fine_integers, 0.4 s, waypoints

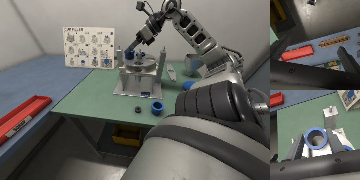R 396 -405 216, 66 34 -67, 46 -89 0, 50. L 287 184 357, 0 0 -100, 0 100 0, 110. Base. Head -51 40. Camera 93 -67 340, 48 -60 -64, -78 -62 0
39606,-40455,21555,-26284,-6413,-11667,5028,28738,18415,35669,6,-31413,0,11000,0,0,0,-8972,6973

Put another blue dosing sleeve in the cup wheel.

39601,-40455,20055,-26285,-6412,-11675,4038,28706,18492,35682,6,-31415,1,11000,0,-1,-2,-8966,6972
